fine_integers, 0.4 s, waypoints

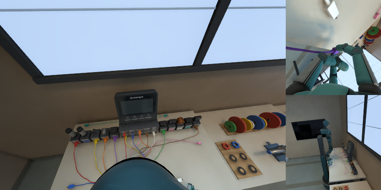R 47 -302 50, 19 -66 -72, 18 -70 69, 25, tips 0 29 107, 14 8 150, -14 8 150. Base. Head -8 45. Camera 110 -12 849, 70 -10 -71, -14 -99 0
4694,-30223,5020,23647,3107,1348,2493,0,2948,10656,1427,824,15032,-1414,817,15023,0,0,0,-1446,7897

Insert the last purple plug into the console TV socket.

16867,-23968,7093,22357,8650,3778,993,0,2940,10600,-642,-358,13695,651,-363,13687,-6,0,3,-1446,7897
